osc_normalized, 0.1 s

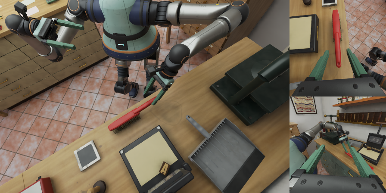R 344 -57 333, -2 99 -15, 99 1 -11, 80. L 441 236 119, 41 -40 -82, -70 -72 -1, 55. Camera 685 315 673, -39 -17 -90, -22 97 -9

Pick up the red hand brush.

[0.000, 0.000, 0.000, 0.000, 0.000, 0.000, -1.00, 0.043, -0.041, -0.082, 0.000, 0.000, 0.000, -0.37]
